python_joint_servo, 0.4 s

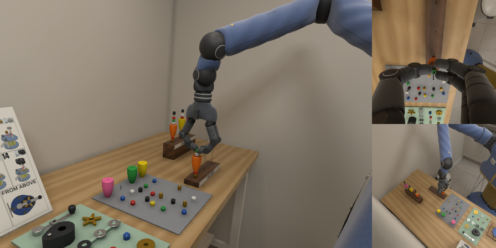R joints 123 21 -121 113 -62 21 -30, 684 -41 115, 0 0 -100, -88 -48 0, 5, tips 0 -16 159, 15 10 160, -15 14 160. Torso joints 626. Base. Camera 43 453 393, 81 -55 -22, -54 -84 7
arm.servo_j([2.154, 0.368, -2.118, 1.975, -1.079, 0.375, -0.520])
arm.gripper.move(0.005)
arm.move_thumb(0.000, -0.016, 0.159)
arm.move_index(0.015, 0.010, 0.160)
arm.move_middle(-0.015, 0.014, 0.160)
torso.move(0.626)
base.move(0.000, 0.000, 0.000)

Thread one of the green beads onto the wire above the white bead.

arm.gripper.move(0.012)
arm.move_thumb(0.000, -0.020, 0.159)
arm.move_index(0.015, 0.014, 0.160)
arm.move_middle(-0.015, 0.018, 0.161)
